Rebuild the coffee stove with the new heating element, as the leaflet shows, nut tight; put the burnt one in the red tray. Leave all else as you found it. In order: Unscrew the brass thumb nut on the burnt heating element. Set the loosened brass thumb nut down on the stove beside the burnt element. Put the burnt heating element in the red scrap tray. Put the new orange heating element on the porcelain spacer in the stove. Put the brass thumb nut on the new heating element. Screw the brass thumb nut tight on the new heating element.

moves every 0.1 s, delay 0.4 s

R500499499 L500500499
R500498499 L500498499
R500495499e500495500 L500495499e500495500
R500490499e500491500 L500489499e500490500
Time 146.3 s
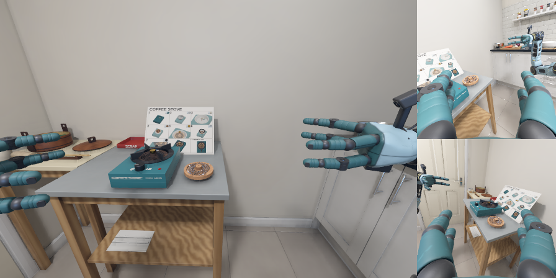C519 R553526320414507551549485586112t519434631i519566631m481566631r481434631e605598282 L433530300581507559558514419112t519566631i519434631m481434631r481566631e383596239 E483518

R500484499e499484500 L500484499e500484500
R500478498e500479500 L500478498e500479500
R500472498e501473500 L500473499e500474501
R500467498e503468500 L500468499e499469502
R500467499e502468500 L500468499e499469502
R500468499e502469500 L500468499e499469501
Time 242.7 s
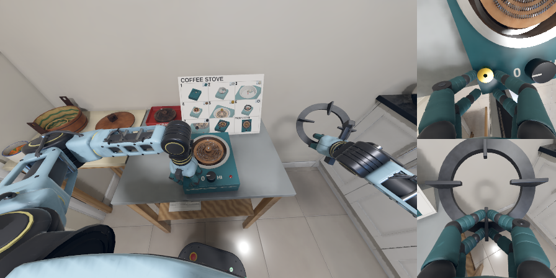C548 R608605337532558575592500460000t519493631i519507630m481508630r481493630e621574225 L479621307500600500598500478025t519518631i519477631m481484631r481518631e403574301 E514548

Lm500499500r500496500
Lm500501499r500501500
Lt500497499i500506498m500506497r500497498
Lt500494499i500511497m500511496r500492497
Lt500493498i500512496m500512495r500491496
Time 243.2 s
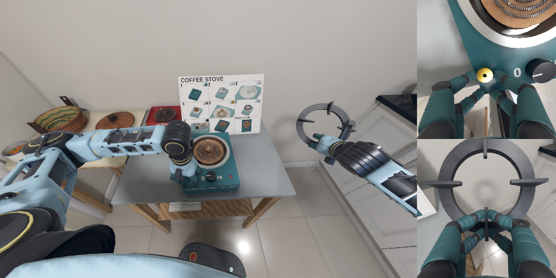C548 R608605337533558575592500460000t519493631i519507630m481508630r481493630e622574225 L479621307500600500598500478025t519518631i519476631m481489631r481513631e403574301 E514548

Lt500493498i500512497m500513495r500492497
Lm500513495r500495498
Lt500493498i500513496m500510496r500495498
hold
hold
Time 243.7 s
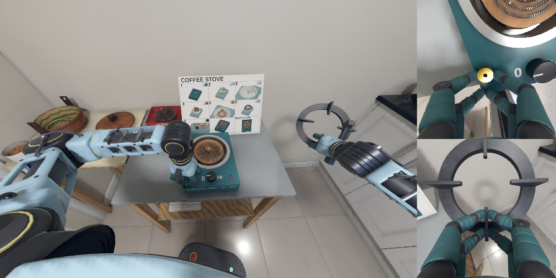C548 R608605337533558575592500460000t519493631i519507630m481508630r481493630e622574225 L479622307500600500598500478021t519516630i519479630m481493629r481506628e403574301 E514548

L500485500e501491504
L502472504500499500500
L511467517500497500500
L520473532500494500500
L529483545500491500500
L533491551500489500500
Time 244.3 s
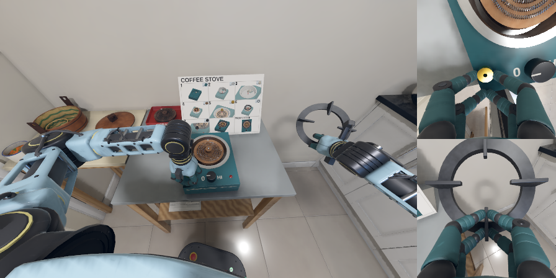C548 R608605337533558575592500460000t519493631i519507630m481508630r481493630e622574225 L479618307500600500598500479020t519516630i519479631m481494630r481506628e403572302 E514548

L535496554501489500500
L534500552501489499500
L527506543502491499500
L519512531502493499500
L510512518
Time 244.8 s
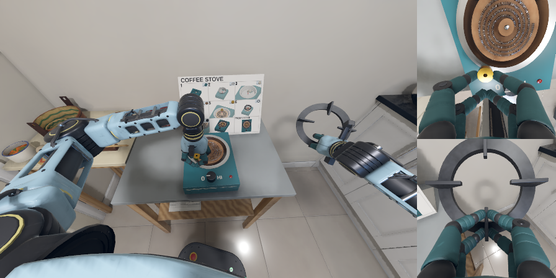C548 R608605337533558575592500460000t519493631i519507630m481508630r481493630e621574225 L490611324499600499600501490020t519516630i519479631m481494630r481506628e417571310 E514548

hold
hold
hold
hold
L500501498
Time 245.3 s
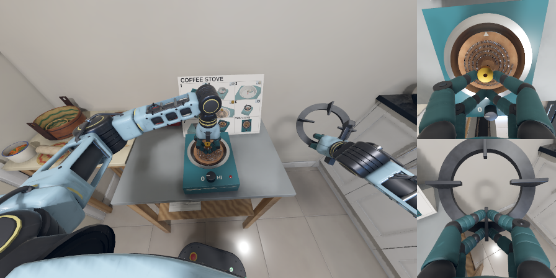C548 R608605336532558575592500460000t519493631i519507630m481508630r481493630e621574225 L498614337499600499600501499020t519516630i519479631m481494630r481506628e427571313 E514548

L501503498
L501504498
L500505498
L499505499
L499505499
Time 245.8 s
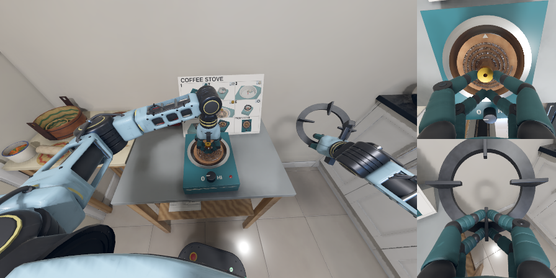C548 R608605336532558575592500460000t519493631i519507630m481508630r481493630e621574225 L499615337500600500600500499020t519516630i519479631m481494630r481506628e427572313 E514548

hold
hold
hold
hold
Rt500531478i500457458 L499501499
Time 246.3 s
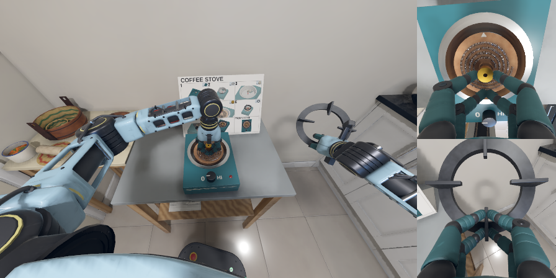C548 R608605336532558575592500460000t519493631i519507630m481508630r481493630e621574225 L499617337500600500600500499020t519516630i519479631m481494630r481506628e427573312 E514548

L498502499500504499500e499496501
L495502499500523499500
L491500500500545500500
L488500502500563500500
L488500504500570500500
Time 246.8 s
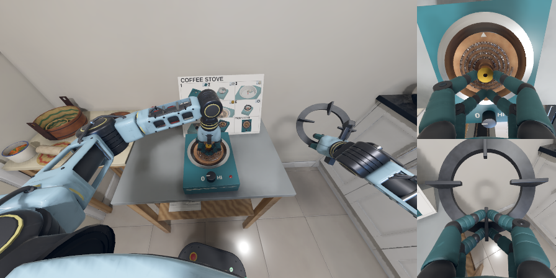C548 R608605336532558575592500460000t518493631i519507630m481508630r481493630e621574225 L499618337500600500600500499020t519516630i519479631m481494630r481506628e427573312 E514548

L489499507500573500500
L491499508500573500500e494492500
L493499510500573500500e497491501
L495499511500573500500e501492502
L497499511500573500500e503494502
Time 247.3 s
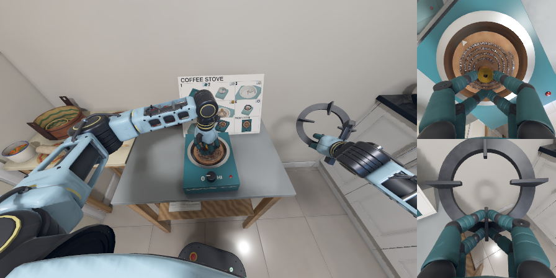C548 R608605336532558575592500460000t518493631i519507630m481508630r481493630e622574225 L495618338500600500569500428020t519516630i519480630m481494630r481506628e423571312 E514548

L500499511500573500500e504494502
L502499511500573500500e508495503
L505499510500573500500e509495503
L507499508501573499500t500492497i500511497e511495504
L509499506501573499500
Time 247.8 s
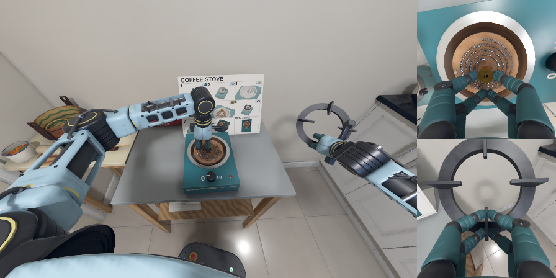C548 R608605336532558575592500460000t518493631i519507630m481508630r481493630e622574225 L494618343500600500473500404020t519516631i519480630m481494630r481506628e423567313 E514548

L510499505501573499500
L511499502501573500500
L511499499500573500500
L511499497500573500500e512495503
L510499494500573500500e509495502
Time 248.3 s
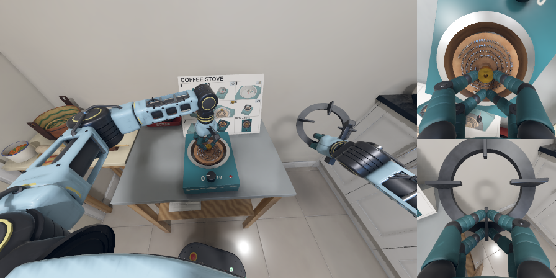C548 R608605336532558575592500460000t518493631i519507630m481508630r481493630e622574225 L497618346501600500403501475019t519516630i519481631m481494630r481506628e427565314 E514548

L509499492501573500500e508495502
L508499490501573500500e505496501
L506499489501573500500
L503499488500573500500
L501499487500574500500
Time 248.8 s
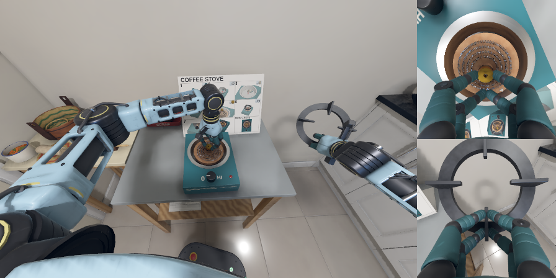C548 R608605336533558575592500460000t518493631i519507630m481508630r481493630e621574225 L502618345500600500429500571019t519516630i519480631m481494630r481506628e431564315 E514548

L498499487500574500500
L496499487500573500500e493496499
L493499488500573500500e492496499
L492499490500569500500e492496499
L493499493500550500500e494498499
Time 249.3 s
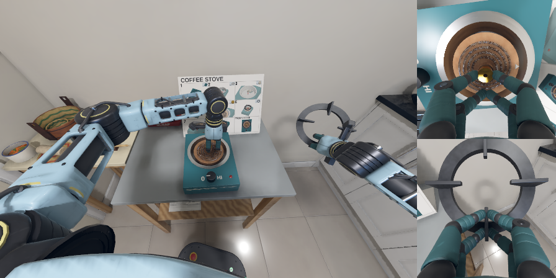C548 R608605336532558575592500460000t518493631i519507630m481508630r481493630e621574225 L503618341500600500526500597019t519516630i519480631m481494630r481506628e431564315 E514548

L496499496500528500500
hold
Lt499495499i501508498m500505498r500498500
Lt499496499i501506498m500504498r500499500
Li501508497m500505497r500497499
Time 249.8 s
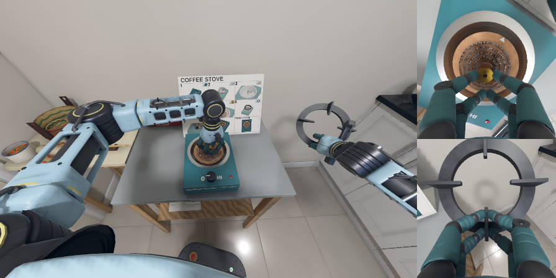C548 R608605336532558575592500460000t518493631i519507630m481508630r481493630e622574225 L501618337500600500589500546019t519516630i519480631m481494630r481506628e428562314 E514548

L499500499500498500500t500498499i500504499m500503499r500498499
L498499499500494500500t501500500i500501500m500500501r500499500
L500499501500480500500t501502500i500498500m500498500r500502500
L502499503500458500500t500504500i500496500m500496500r500504500
L504499506500439500500t500508500i500492500m500486500r500512501
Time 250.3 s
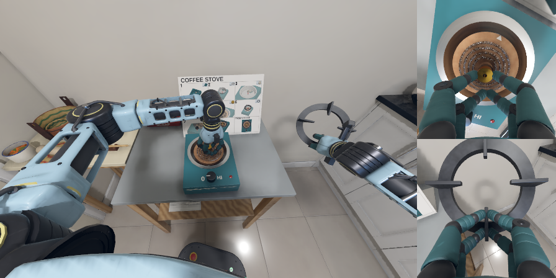C548 R608606336532558575592500460000t518493631i519507630m481508630r481493630e622574225 L501618337500600500590500544020t519516631i519479631m481494629r481507629e428562314 E514548

L505499509500427500500t499509500i500494500m500485501r500513501e511502502
L504499510500424500500t500505500i500499500r500511501e508501501
L501500511500423500500t499500500i500503500m500493500r500507501e507501501
L498499511501423500500t500498500e506502501
L496499510500422500500m500498500e503504500
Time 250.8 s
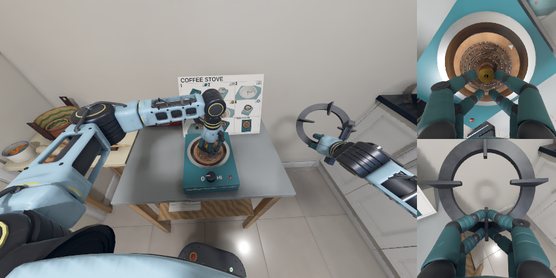C548 R608605336532558575592500460000t518493631i519507630m481508630r481493630e621574225 L503618339500600500550500586035t519524631i519473631m481483631r481516630e430563315 E514548

L493499510500422500500e501503500
L491500508500422500500r500501500e497503499
L489500507500423500500e496503499
L488500504500423500500e493504498
L487499502500423500500e492504498
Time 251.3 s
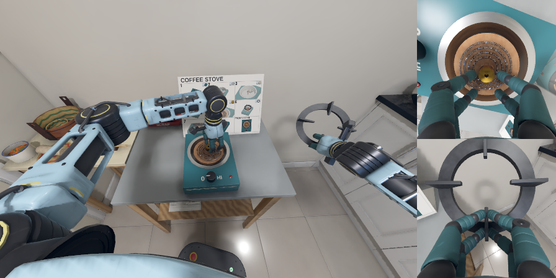C548 R608605336532558575592500460000t518493631i519507630m481508630r481493630e621574225 L503618344500600500445500584032t519524631i519476631m481476631r481523631e431564315 E514548

L486499499500422500500e491503498
L487499496500422500500
L488500493500422500500
L489500491500423500500
L491499490500423500500
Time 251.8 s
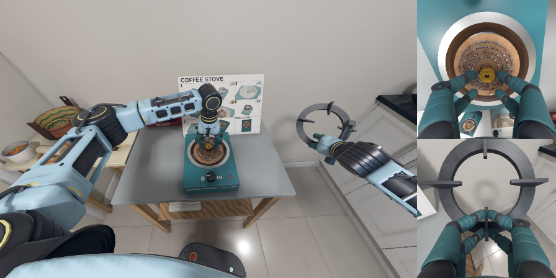C548 R608605336532558575592500460000t518493631i519507630m481508630r481493630e621574225 L498618346500600500401500489032t519524631i519476631m481476631r481524631e428565314 E514548

L493499489500423500500e492504497
L496500487500422500500e495504498
L498500487500422500500e496504498
L501500487500422500500e500505499
L503499488500423500500
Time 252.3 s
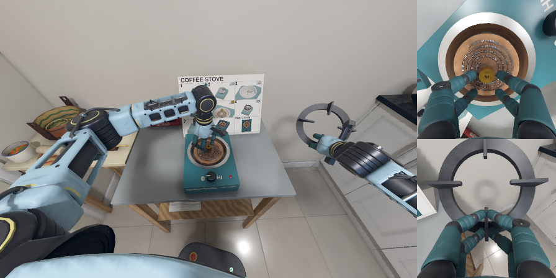C548 R608605336532558575592500460000t518493631i519507630m481508630r481493630e622574225 L494618343500600500465500406032t519524631i519476631m481476631r481524631e424568313 E514548

L506499489500423500500
L508499491500423499500
L510500493500422499500
L509500495500435500500e509505501
L505500497500459500500
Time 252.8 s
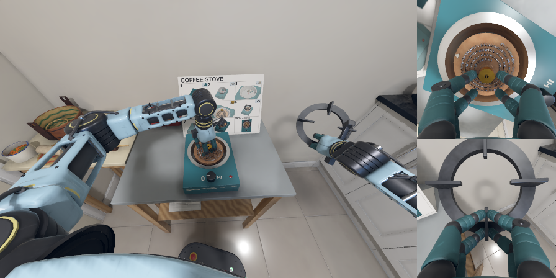C548 R608605336532558575592500460000t518493631i519507630m481508630r481493630e622574225 L495618339500600500567500426032t519524631i519476631m481476631r481524631e423570312 E514548

L502499498500481500500
hold
hold
hold
L498500499500502500500t500496500i500505500m500504500r500495500
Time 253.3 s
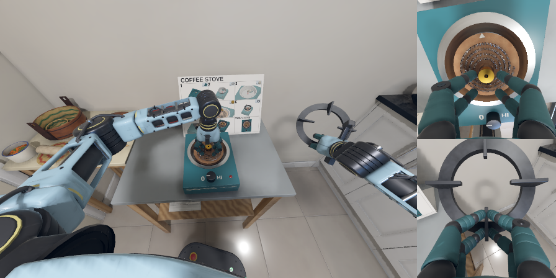C548 R608605336532558575592500460000t518493631i519507630m481508630r481493630e621574225 L498618337500600500600500497032t519524631i519476631m481476631r481524631e426572312 E514548

L497500499500504500500
L496500499500508500500t500496500i500505500m500504500
L496499499500515500500t500496500i500505500m500504500r500495500
L493499500500534500500t500498500i500501500m500502500r500499500
L491499502500554500500t500491497i500515494m500513495r500486495
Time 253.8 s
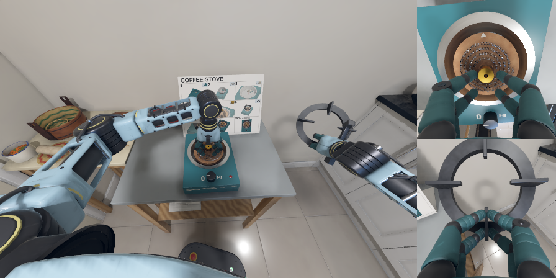C548 R608605336532558575592500460000t518493631i519507630m481508630r481493630e621574225 L498618337500600500600500496026t519521631i519479631m481479631r481521631e426572312 E514548

L489500504500569500500t500482492i500529485m500526487r500474486
L489499507500574500500t500476488i500537477m500533480r500466479
L491499509500576499500t500478489i500535479m500523486r500477485e496491501
L493499510500577499500t500477489i500536479r500479487e498489502
L496499511500577499500t500478490i500535480m500521488r500480488
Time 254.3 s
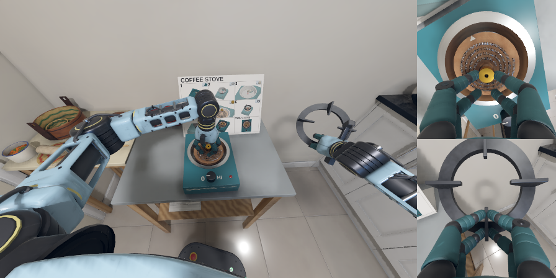C548 R608605336532558575592500460000t518493631i519507630m481508630r481493630e621574225 L496618338500600500585500447018t519517630i519483630m481492627r481507627e424571312 E514548

L499498511500577500500m500520488
L501498511500577500500t500479490i500534481m500520488r500481488
L504498510501577500500t500480491i500533482m500519489r500481489
L506498509501577499500i500532483m500518490r500482490
L508499507500577499500t500481492i500531484m500517490r500483490e512494504
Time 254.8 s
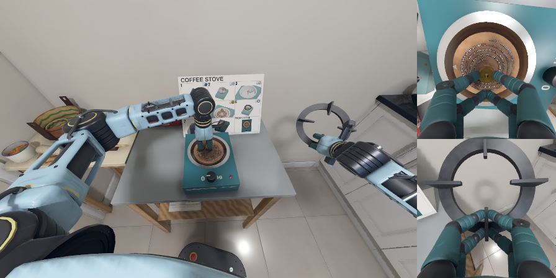C548 R608605336532558575592500460000t518493631i519507630m481508630r481493630e622574225 L494618342500600499492499400017t519517630i519483630m481494626r481505626e423568313 E514548

L510499504500577500500i500530484m500516490r500484490e513493504
L511499502500577500500t499482493i500529485m500515491r500485491e514494504
L511498499500577500500t499483493i500529486m500514492r500486492e512495503
L511499497500577499500i500528486e512497503
L510499494500577499500t500484494i500527487m500513493r500487493e509497502
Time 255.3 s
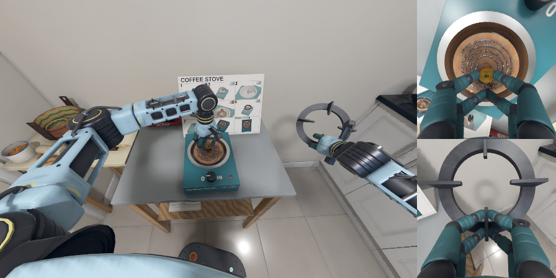C548 R608605336533558575592500460000t518493631i519507630m481508630r481493630e622574225 L497618346500600500408500461017t519517630i519483630m481494627r481505626e427566314 E514548

Ri500458459 L509499492500577499500e508496502
L507499490501577500500i500526488m500512494r500488494
L505499488501577500500t500485494
L502499487500577500500i500525489m500511494r500489494
L500499487500577500500i500524489
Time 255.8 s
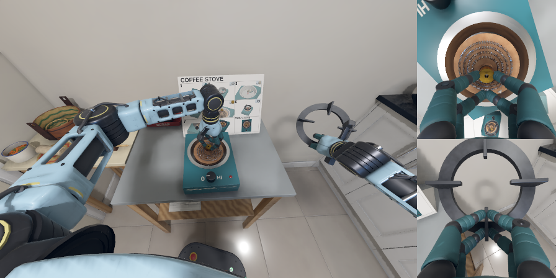C548 R608605336532558575592500460000t518493631i519507630m481508630r481493630e621574225 L501618345500600499423501564018t518517630i519483631m481494627r481505627e431564315 E514548

L497499487500577500500t500486495m500510495r500490495
L495499487500577500500e493497499
L492499489500577500500i500523490r500491495e492495499
L491499490500573500500m500509495e492495499
L492499493500552500500t500487495i500522490e493496499
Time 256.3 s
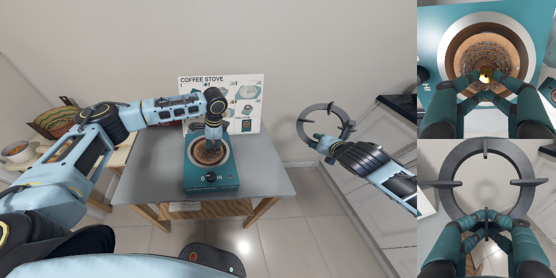C548 R608605336532558575592500460000t518493631i519507630m481508630r481493630e621574225 L503618341500600500522500598018t518517630i519483631m481494627r481505627e430564315 E514548

L495499496500529500500m500509496r500492496
hold
hold
hold
hold
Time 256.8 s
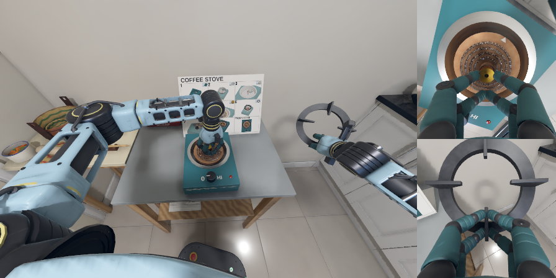C548 R608605336532558575592500460000t518493631i519507630m481508630r481493630e622574225 L501618337500600500589500545018t519517630i519483631m481494627r481505627e427562314 E514548

L499499499500496500500t500493498i500511496m500504498r500496498
L500499500500488500500t500501500i500501500m500499500r500499500
L503499502500468500500t500502500i500498500m500498500r500502500
L505499505500447500500t500504500i500496500m500496500r500504500
L506500508500432500500t500506500i500494499m500490501r500511501
L504500510500425500500t500506501i500494500m500488503r500513503e508502501
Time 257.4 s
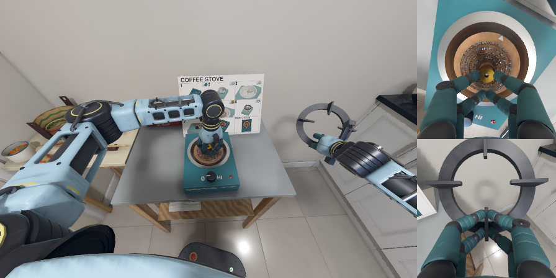C548 R608605336532558575592500460000t518493631i519507630m481508630r481493630e621574225 L501618337500600500588500547020t519518630i519482631m481493627r481506627e427562314 E514548

L502499511501423500500t500503500i500497500m500489503r500512503
L500499511501423500500t500499500m500492502r500509502
L497499511501423500500
L495499510500423500500t500499500m500497501r500503501
L492499509500422500500e498502499
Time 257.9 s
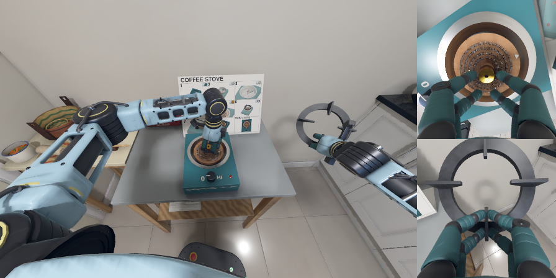C548 R608605336532558575592500460000t518493631i519507630m481508630r481493630e621574225 L503618341500600499520501598033t519525631i519476631m481481630r481518630e430563315 E514548

L490499507500422500500e496501499
L488500505500422500500r500501500e494500499
L487500503500423500500
L486500500500423500500
L486499498500422500500
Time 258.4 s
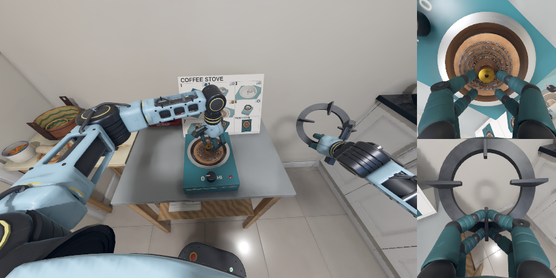C548 R608605336532558575592500460000t518493631i519507630m481508630r481493630e621574225 L501618345500600500421500562032t519524631i519476631m481476631r481523631e431564315 E514548

L487499495500422500500
L488500493500422500500e490504497
L491499491500423500500e491504497
L492500489500423500500e491503497
L495500487500423500500
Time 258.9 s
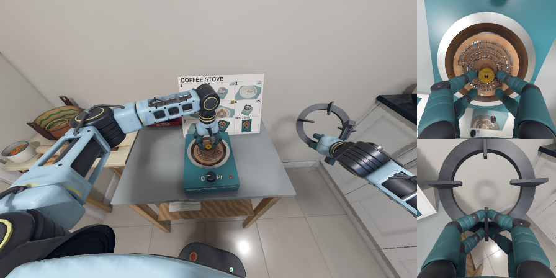C548 R608605336532558575592500460000t518493631i519507630m481508630r481493630e621574225 L496618346500600500410500457032t519524631i519476631m481476631r481524631e426566314 E514548

L497500486500422500500
L500499487500422500500
L502499487500422500500e501506499
L505499489500422500500e504505500
L507499490500423500500e507505501
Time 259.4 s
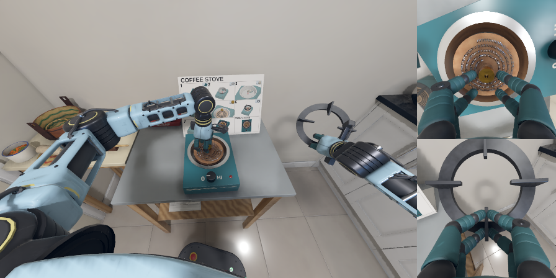C548 R608605336532558575592500460000t518493631i519507630m481508630r481493630e622574225 L494618342500600500497500400032t519524631i519476631m481476631r481524631e423568312 E514548

L509500492500423500500e510508501
L510500494500427500500e510507501
L507500496500447500500
L503499498500470500500
hold
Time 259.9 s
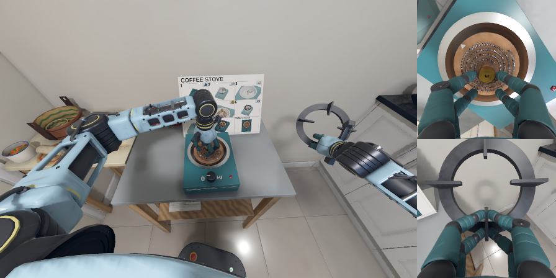C548 R608605336532558575592500460000t518493631i519507630m481508630r481493630e622574225 L496618338500600500588500452032t519524631i519476631m481476631r481524631e424571312 E514548

hold
hold
hold
L499500499500502500500t500496500i500504500m500505500r500495500
L499500499500504499500
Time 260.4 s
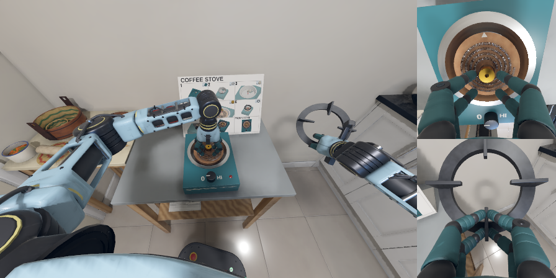C548 R608605336532558575592500460000t518493631i519507630m481508630r481493630e621574225 L498618337500600500600500498032t519524631i519476631m481476631r481524631e426572312 E514548

L498500499500508499500t500496500i500505500m500505500
L497500499500515499500t500496500i500504500m500505500r500496500
L493500500500534500500t500496500i500504500r500496500
L491500502501554500500t500496499i500508498m500508498r500493498
L489499504501568500500t500487495i500522491m500521490r500479491
L489499506500574500500t500479489i500534481m500531481r500469482e493491500
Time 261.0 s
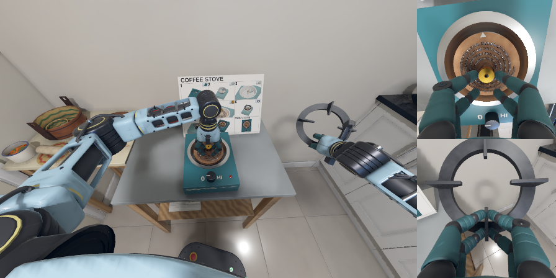C548 R608605336532558575592500460000t518493631i519507630m481508630r481493630e621574225 L498618337501600500600499492024t519520631i519480631m481481631r481520631e425572312 E514548

L491499508500576500500t500481490i500531483m500524485r500476486e496490501
L493498510500577500500t500481492i500530485m500517491r500483491
L496498511500577500500t500482493i500528486m500516492r500484492
L499498512500577499500i500529485m500517491r500483491
L501498511500577499500i500529486m500516491r500484491
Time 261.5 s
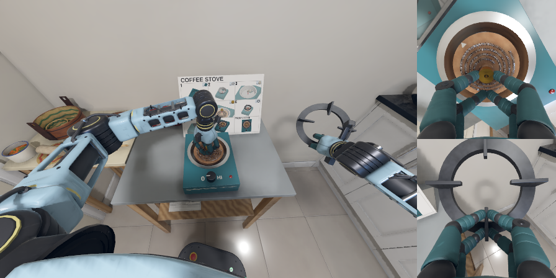C548 R608605336532558575592500460000t518493631i519507630m481508630r481493630e622574225 L495618338500600500564500423018t519516630i519482631m481495626r481506626e423570312 E514548

L504499510500577499500t500483493i500526488m500514492r500486492e509493504
L506499509501577499500t500485494i500523490m500512494r500488494
L508498507501577500500t500486495i500522491m500510495r500490495
L510498505501577500500t500487496i500520492m500509496r500491496
L511498502501577500500t500488496i500519492m500508496r500492496
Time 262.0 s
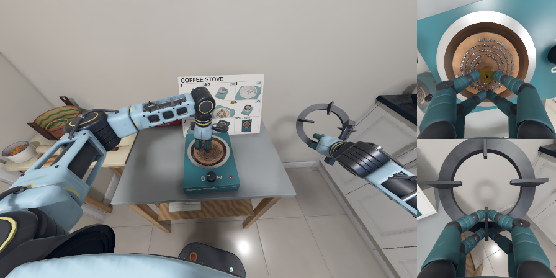C548 R608605336533558575592500460000t518493631i519507630m481508630r481493630e622574225 L494619343500600499461499408018t519517630i519483630m481495627r481506627e424568313 E514548

L512499500500577500500t500489496i500518493m500507497r500494497e513496503
L511499497500577499500t500490497i500515494m500504498r500496498e511494503
L510499494500577500500t500491497i500514495m500503499r500497499e508494502
L509499492500577499500t500492497i500512495m500502499r500498499e508497502
L507499490501577500500i500512496m500501499r500499499e505498501
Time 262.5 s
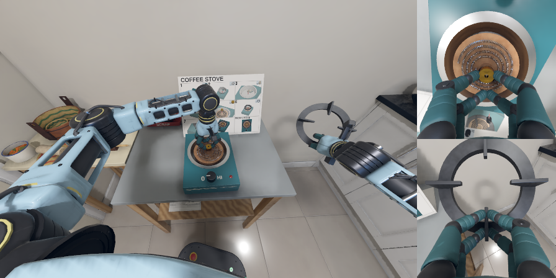C548 R608605336533558575592500460000t518493631i519507630m481508630r481493630e622574225 L498618346500600500400500493018t519517631i519483631m481495627r481506627e429565314 E514548

L505499488500577500500t500493498i500511497r500499500e504497501
L503499487500577500500i500512496e500497500
L500499487500576500500t500491498i500514495m500504499r500496499e498497500
L497499487500576500500t500491497m500503499e497497500
L495499487500577500500i500513495r500497498e493497499
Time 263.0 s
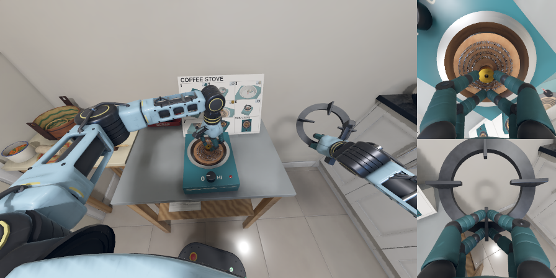C548 R608605336532558575592500460000t518493631i519507630m481508630r481493630e621574225 L502618344500600500448500585019t519517630i519482631m481494628r481508628e431564315 E514548

L492499489500577500500t499494498i501510497m500499500r500500499e493498499
L491499490500573499500t499495499i501508498m500498501r500502501e490499498
L492499493500552500500t500496499i501507498m500497501r500503501e494498499
L495500496500529500500i501508497
Li501507498m500498501r500502501
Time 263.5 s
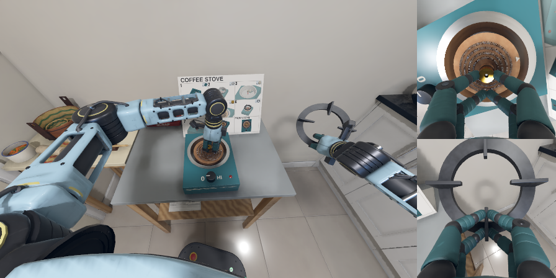C548 R608605336532558575592500460000t518493631i519507630m481508630r481493630e621574225 L502618339500600500552500586019t519517631i519482631m481494628r481507628e429562315 E514548

Lt500496499i501506498m500498501r500502501
Lt500495498i501507497m500499500r500501500
Li501507498
L499499499500498500500t500498499i500504499
L499499499500494500500t500500501i500500501
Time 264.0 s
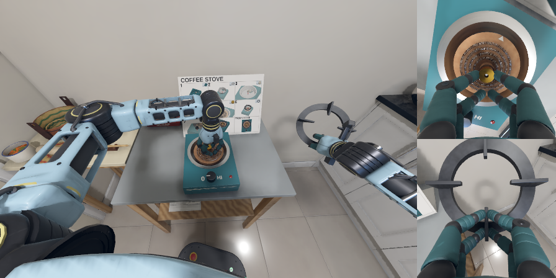C548 R608605336532558575592500460000t518493631i519507630m481508630r481493630e621574225 L501618337500600500590500544020t519518631i519482631m481491629r481510629e427562314 E514548

L501499501500480500500t500502500i500498500m500498500r500502500
L504500504500458499500t500504500i500496500m500496501r500504501
L506500506500438499500t500507499i500493499m500489501r500510501
L505500509500427500500t500505500i500496500m500489502r500510502
L504499510500424500500t500502500m500491501r500508501e511501502
L501499511500423500500m500494501r500505501e507501501
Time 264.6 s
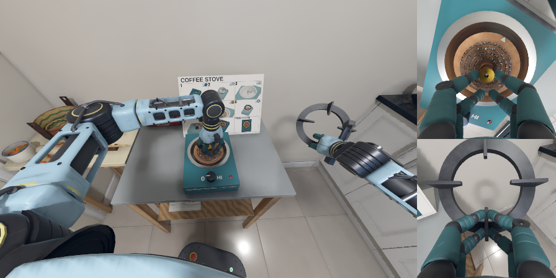C548 R608605336532558575592500460000t518493631i519507630m481508630r481493630e621574225 L501618338500600500580500560024t519520631i519480632m481489629r481512629e428562315 E514548

L498499511500423500500e505500501
L496499510500422500500e502501500
L493499509500422500500r500501500
L491499508500422500500
L489500506500423500500r500501500
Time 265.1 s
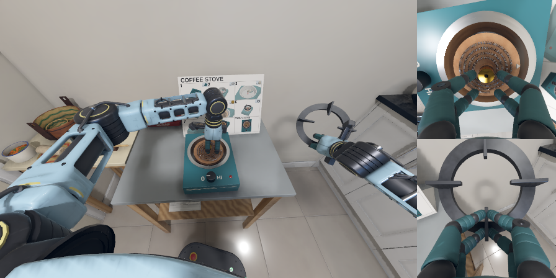C548 R608605336532558575592500460000t518493631i519507630m481508630r481493630e621574225 L503618342500600500486500599033t519524631i519475631m481477631r481523631e431563315 E514548

L488500505500423500500
L487500502500423500500e492503498
L486499499500422500500e491503498
L486499496500423500500e488502497
Ri500458460r500543458 L487499493500423500500e489504497
